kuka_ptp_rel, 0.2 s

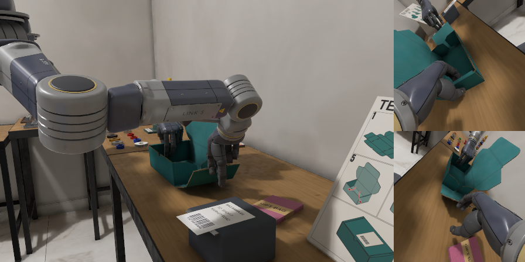R joints 61 71 -84 69 111 -75 -76, 512 -279 835, 3 9 -100, 22 97 10, 51, tips 15 13 125, 23 80 125, 6 79 125, -10 40 66, -21 39 59. L joints 40 53 -69 77 81 -77 -59, 504 109 799, 1 -1 -100, -9 100 -2, 6, tips 14 -34 124, 23 -54 124, 6 -55 124, -11 -44 55, -22 -41 51. Torso joints 514. Base. Camera 188 -967 1095, 36 91 -20, 93 -37 -3

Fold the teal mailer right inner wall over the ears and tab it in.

R: PTP_REL {A1 -1.16, A2 0.42, A3 0.53, A4 3.33, A5 -0.84, A6 1.02, A7 3.83}
R: GRIP(52.1)
L: PTP_REL {A1 -0.06, A2 0.03, A3 0.02, A4 -0.09, A5 0.03, A6 0.00, A7 -0.02}
L: GRIP(0.0)
